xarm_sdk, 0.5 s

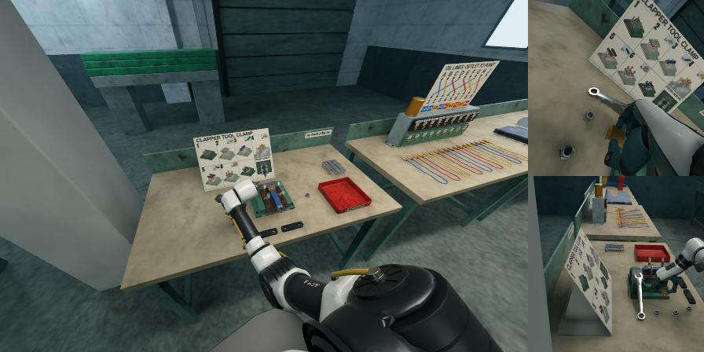R 586 -255 916, -1 -3 -100, 97 -26 0, 12, tips 18 28 107, 18 64 108, 6 45 62, -10 42 56, -22 42 51. Base. Camera 64 -49 1568, 65 -41 -65, -53 -85 0
arm.set_servo_cartesian([586.3, -254.8, 916.1, -179.8, 1.7, 74.9])
arm.set_gripper_position(107)
arm.move_thumb(17.6, 27.8, 106.8)
arm.move_index(17.5, 64.5, 107.7)
arm.move_middle(6.2, 45.3, 62.4)
arm.move_ring(-10.1, 42.2, 56.2)
arm.move_little(-21.8, 41.8, 51.3)
base.move(0.0, 0.0, 0.0)

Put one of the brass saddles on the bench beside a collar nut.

arm.set_servo_cartesian([590.6, -247.6, 856.6, -180.4, 1.3, 74.9])
arm.set_gripper_position(0)
arm.move_thumb(17.4, 33.3, 104.2)
arm.move_index(18.4, 58.1, 104.8)
arm.move_middle(6.2, 45.4, 62.4)
arm.move_ring(-10.6, 41.7, 56.6)
arm.move_little(-21.2, 41.1, 51.0)
